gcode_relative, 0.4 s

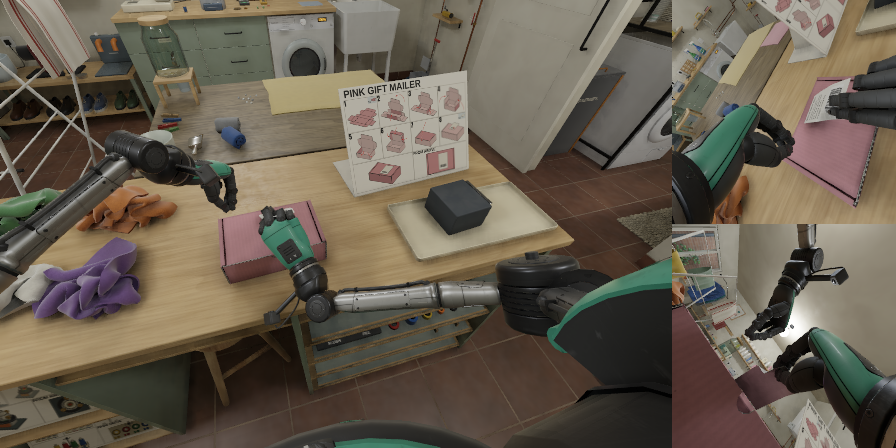R 532 -36 135, 97 -3 -23, 22 42 88, 0, tips 16 40 123, 24 49 125, 7 51 124, -10 43 56, -22 41 51. L 589 51 146, 1 0 -100, -76 65 -1, 0, tips 15 -41 124, 24 -50 125, 6 -50 125, -10 -40 62, -21 -40 56. Base. Head -19 46. Camera 88 -26 573, 64 -23 -73, -32 -95 1

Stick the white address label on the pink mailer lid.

T1 G91 G1 X-3.1 Y2.2 Z-7.8 A-0.3 B0.6 C0.0 S0.0
T1 M100 (thumb) 1.1 0.3 0.2
T2 M100 (middle) -1.1 -0.7 1.0
T2 M100 (ring) 0.1 -0.9 -1.7
T2 M100 (little) -1.0 -0.9 -0.8
